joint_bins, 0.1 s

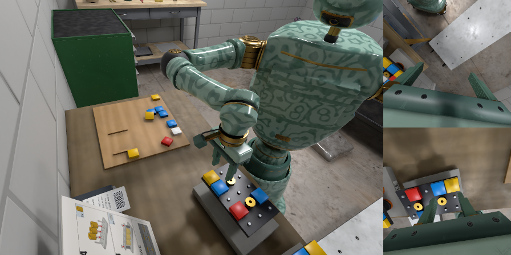R joints 102 39 -86 100 130 -116 -46, 514 -176 164, 1 0 -100, -56 -83 -1, 50. L joints 104 58 -71 94 -145 145 159, 506 356 257, 0 0 -100, 0 100 0, 110. Torso joints 262. Base. Camera 882 -148 625, -70 -25 -67, -40 91 7

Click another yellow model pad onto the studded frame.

126 143 129 142 127 130 127 116 128 128 128 128 128 128 128 255 128 128 128 128
